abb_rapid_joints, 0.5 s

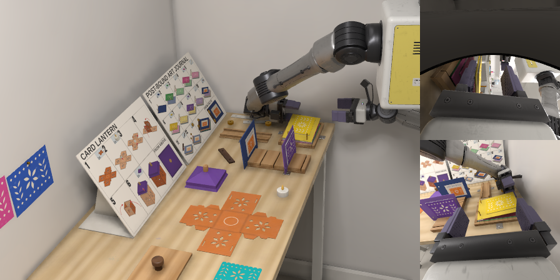R joints 16 2 -66 93 56 -15 139, 323 251 950, 21 97 -6, 98 -21 0, 94. L joints 35 46 -58 40 149 -108 -49, 430 403 887, -20 -98 -4, -21 1 98, 50. Torso joints 446. Base. Camera -1720 342 1937, 86 16 -47, 15 -99 -6
T_ROB_R: MoveAbsJ [16.0,1.8,-66.5,93.3,56.3,-15.2,139.3], vmax, fine, tool0;
T_ROB_R: g_MoveTo 94.0;
T_ROB_L: MoveAbsJ [34.8,45.9,-57.9,39.5,149.3,-108.3,-49.5], vmax, fine, tool0;
T_ROB_L: g_MoveTo 49.7;
Set_torso [445.6];
Set_base [0.0,0.0,0.0];

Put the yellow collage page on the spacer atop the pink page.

T_ROB_R: MoveAbsJ [16.1,1.8,-66.7,93.1,56.5,-15.0,139.2], vmax, fine, tool0;
T_ROB_L: MoveAbsJ [36.2,48.6,-59.6,41.7,146.2,-104.7,-49.6], vmax, fine, tool0;
Set_torso [446.4];
